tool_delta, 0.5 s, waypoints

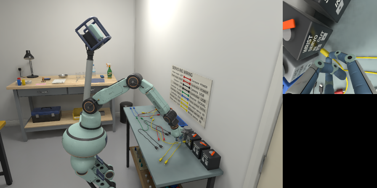R 325 754 1150, 44 89 13, -86 45 -23, 14, tips 0 29 102, 8 1 143, -8 1 143. Base. Camera 795, 1 32 95, 100 -3 0

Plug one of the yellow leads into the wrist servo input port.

R499489501500500500498t500500499i486497492m514498492 B500500500
